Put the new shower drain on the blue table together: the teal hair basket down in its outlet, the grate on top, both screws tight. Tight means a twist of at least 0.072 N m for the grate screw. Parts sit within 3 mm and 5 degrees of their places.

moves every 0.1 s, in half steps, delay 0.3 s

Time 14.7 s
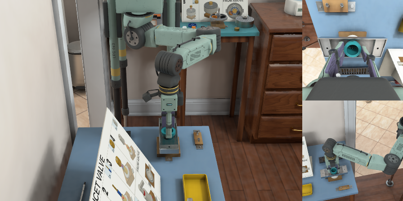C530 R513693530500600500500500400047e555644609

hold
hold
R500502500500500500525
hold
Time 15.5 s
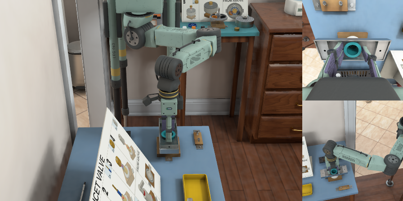C530 R513696530500600500500500400060e555645609

R500496500
R500478500
R496458499500506500500
R469446499500532500500
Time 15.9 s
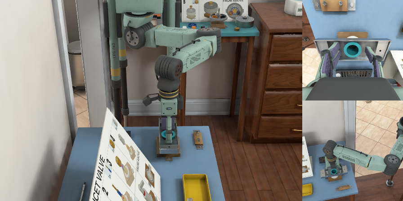C530 R513696530500600500500500400072e555645609

R440448497500560500500e470474476
R411464497500578500500e459482464
R395484497500586500500e454496457
R388498496500588500500e448506452
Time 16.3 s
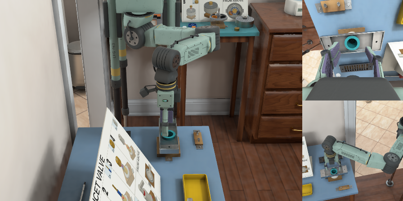C530 R507686529500600500478500402072e552640607

R388506496500590500500e444510451
R405522496500586500500e452518459
R423538496500584500500e460526466
R452552498500574500500e479532480
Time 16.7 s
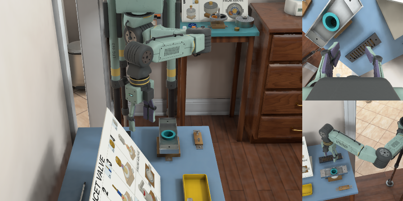C530 R485684528500600500424500436072e541641597

R477556499500560502500e493534489
R494546499500540502500e503528497
R500532500498526500500e504518499
R500518500498514500500
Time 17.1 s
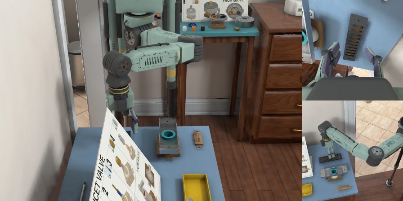C530 R473694528500600500401500484072e535647592

hold
R500500500
hold
hold
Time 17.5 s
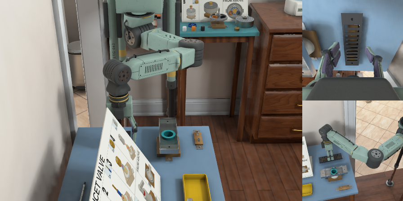C530 R473698528500600500400500497072e536649592

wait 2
R502506500500500500494
R502514502
R502520502
R502522502
R502522502
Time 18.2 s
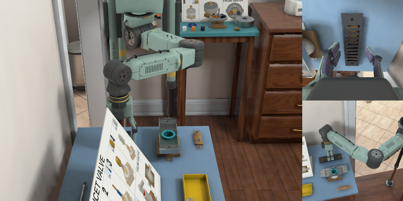C530 R473700528500600500400500497067e536650592

R500518500
R500512500
R500508500
hold
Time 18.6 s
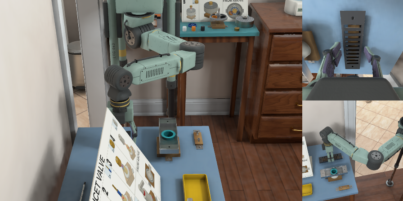C530 R474704528500600500400500497066e537653592

hold
hold
R500500500502500500479
hold
hold
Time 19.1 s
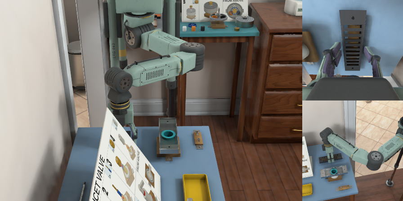C530 R474705528500600500400500496066e537653592

hold
hold
hold
hold
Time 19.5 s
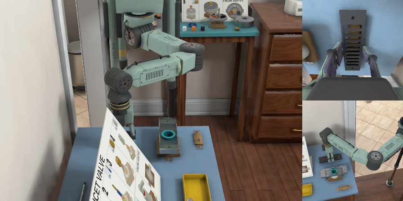C530 R474705528500600501400500497055e537653592

hold
hold
hold
R500476500
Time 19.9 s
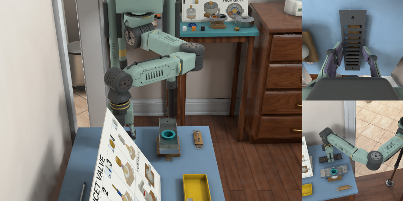C530 R474705528500600501400500497055e537653592

R502450500e498470502
R516422500e501456506
R537412502e514452517
R574430502500502500500
R603462504500504500500
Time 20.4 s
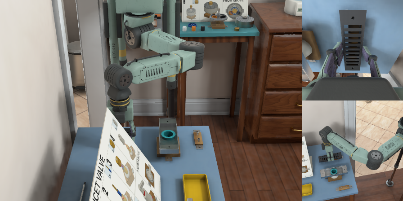C530 R474698528500600501400500497055e537648592

R620486504e560502548
R617498503500502500500e553502546
R599506505e544504541
R577510504500502498500e531506530
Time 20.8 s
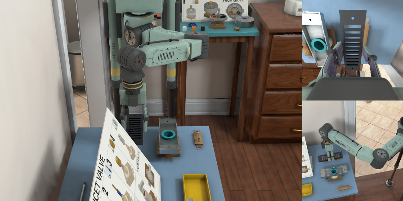C530 R491686529500600500400500498055e546645600

R551512501e521508522
R531512501e510504510
R515510501
hold
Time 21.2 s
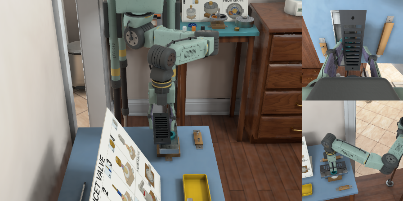C530 R511688530500600500400500499055e554646608

hold
hold
hold
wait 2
R500500500
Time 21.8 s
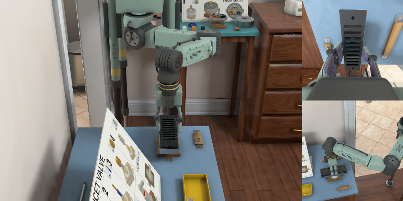C530 R513689530500600500400500500055e554646608

R500502500
R500506500500502502500
R500510502
R500510502
R500508500
R500504500
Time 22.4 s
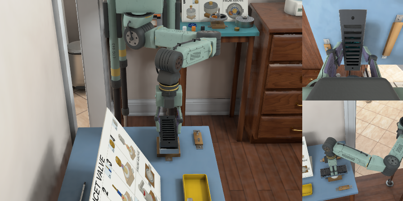C530 R513691530499600500400499500055e555647608

R500504500
hold
hold
R500502500500500500510
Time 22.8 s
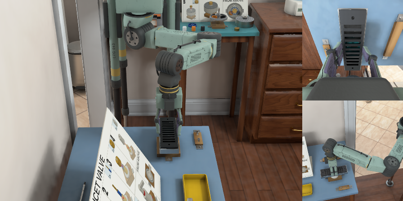C530 R513692530500600500400500500055e555648609

R500502500500500500509
hold
hold
hold
hold
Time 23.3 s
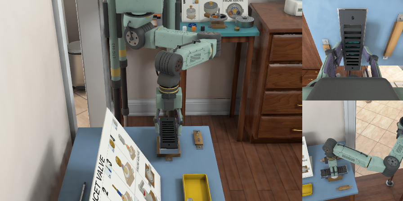C530 R513692530500600500400500500064e555648608

R502488500500498500500
R504468501500496500500
R521456512500486500500e508460519
R552460530500470500500e527450547
R582474545500458500500e541464567
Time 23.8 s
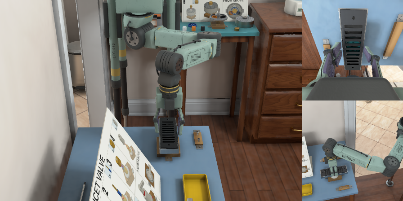C530 R514689530500600500400500499064e555647609

R598488554500452500500e547484574
R598508552500448500500e545498572
R590528548502444502500
R565550535502450502500
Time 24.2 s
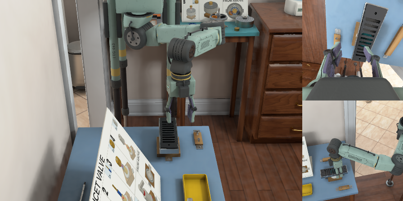C530 R529683539500600500404500472064e562640621

R531562518500460500500
R507558505500472498500
R500546500500480500500e502512500
R500526498500488500500e500502498
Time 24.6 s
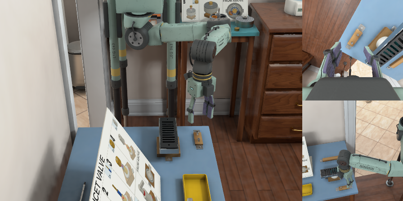C530 R542692546499600500420499440064e569644632

Re500500498
hold
hold
hold
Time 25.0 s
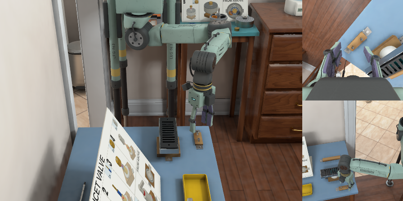C530 R542699546500600500427500432064e569646632

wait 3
R500506500500500500460
R500514500500500500460
R498520500500500500460
R498522500500500500460
R500520500500500500465
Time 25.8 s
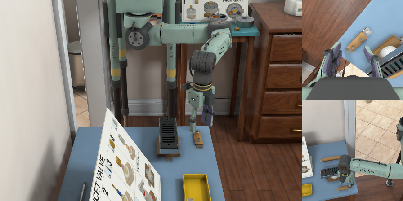C530 R542700546500600500427500432063e569647632

R500516500
R500510500
R500506500
R500504500
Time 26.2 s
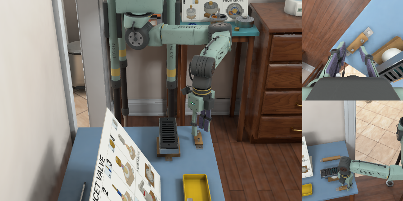C530 R542704546500600500427500432031e570649632

hold
hold
hold
R500500500500500500482
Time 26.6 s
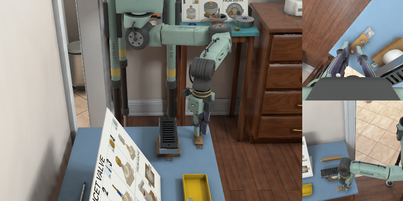C530 R542705546500600500427500432018e570650632

hold
hold
hold
hold
hold
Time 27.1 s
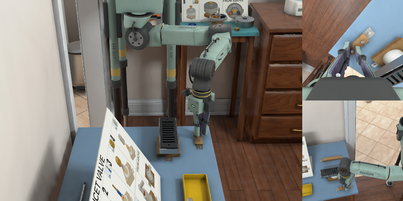C530 R542705546500600500427500432009e570650632

hold
hold
hold
hold
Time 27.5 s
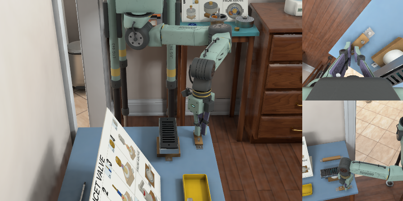C530 R542705546500600500427500432008e570650632

R500478500
R498454500500496500500
R496426501500478500500e494460499
R490412502502456500500e489448496
R468418505502432500500e484442491
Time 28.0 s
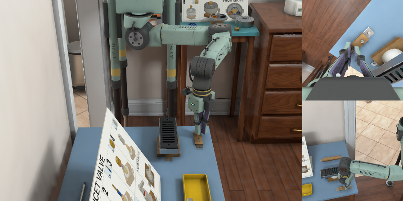C530 R542701546500600500427500431008e569648632

R444444508500416500500e484452491
R422470509500412500500e483460487
R412490511500414502500e482468484
R417502512500422502500
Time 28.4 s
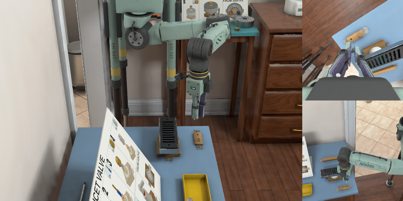C530 R535685547500600500465500406008e567637631

R433506511500436500500
R456508506500456500500
R472510502500470502500
R488508501500484502500
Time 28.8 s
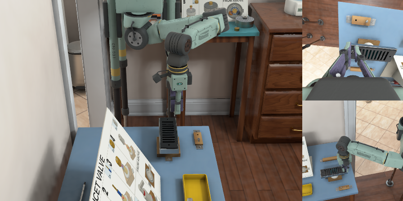C530 R519684549501600500520500402008e563631627

hold
hold
hold
hold
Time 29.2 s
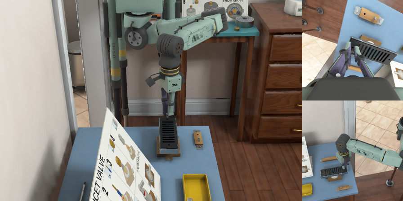C530 R515685549500600500534500406008e562630626

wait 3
R500504502
R500508502
R502510500
R502512500
R500512500
R500512500
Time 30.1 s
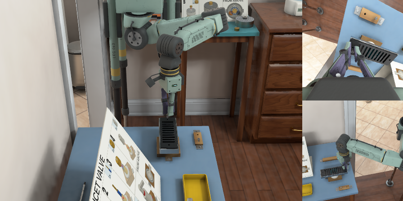C530 R515686550500600500533500406008e563631626

R500510500
R500508500e500498502
R500508500e501496504
R500506500
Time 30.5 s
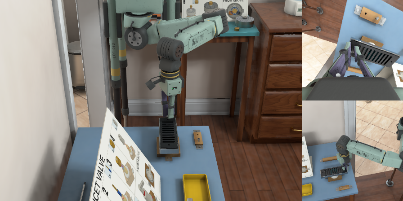C530 R515689550500600500533500406008e563632626

hold
R500502500
hold
hold
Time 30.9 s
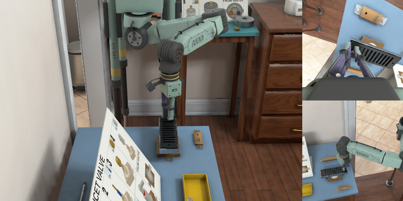C530 R515691549500600500533500406008e563632626

R500500498500524500500
R500502498500550500500
R499502496500574500500e503520493
R499502496500592500500
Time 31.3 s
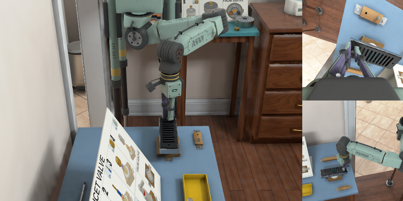C530 R515691549500600500532500405008e563633626

R499502494500606500500e502524489
R497502495500610500500
R495502495500612500500e500522490
R495502497500614500500
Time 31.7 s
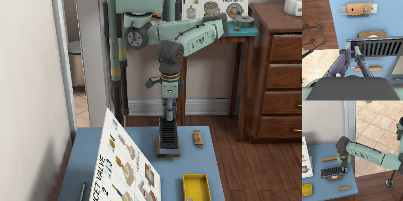C530 R515691548500600500475500403008e564637624

R493502497500614500500e500522492
R494502499500612500500
R494502501500614500500e498518490
R494502501500614500500
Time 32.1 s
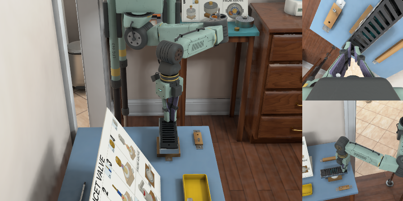C530 R514691547500600500412500452008e563642622

R495502503500612500500e498518492
R495502505500612500500e500506498
R495502507500614500500e498484502
R497502507500612500500e501488506
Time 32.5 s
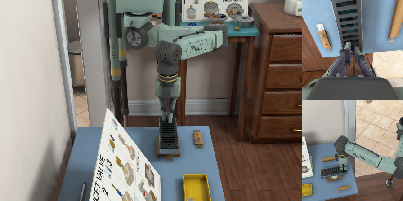C530 R513691547500600500405500532008e563646620

R499502506500614498500
R500502508500614498500e502518498
R502502508500610500500e504494507
R504502507502612500500e502482508
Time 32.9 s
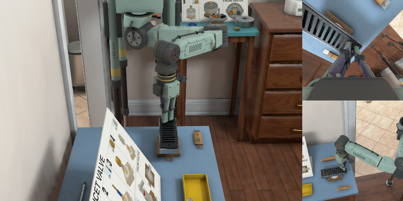C530 R512691548500600500460500592008e563646621

R504502507502614500500e504496507
R505502505500614500500e505512505
R507502505500612500500
R507502503500612500500e504492509
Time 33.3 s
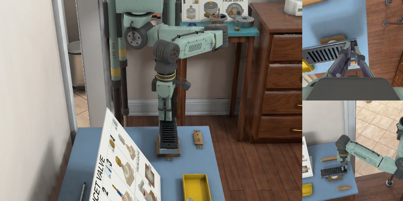C530 R512691550500600500540500592008e564645622

R507502503500612500500e502482510
R508502500500610498500
R506502501500592498500e502514500
R506502499500572500500
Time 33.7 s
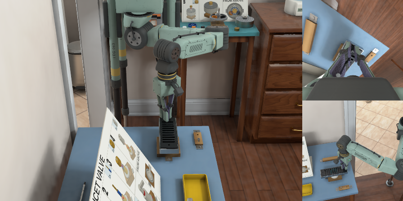C530 R513691551500600500594500533008e565645623

R504502499500542500500
hold
hold
hold
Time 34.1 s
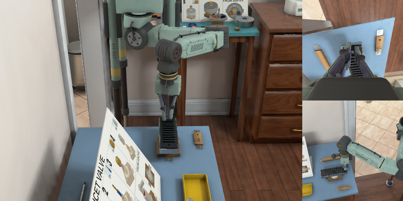C530 R514691551500600500596500472008e565648623

R500500500500484500510
R498498500500466500508e498490498
R496498501500444500500
R496498499500424500500e498482502
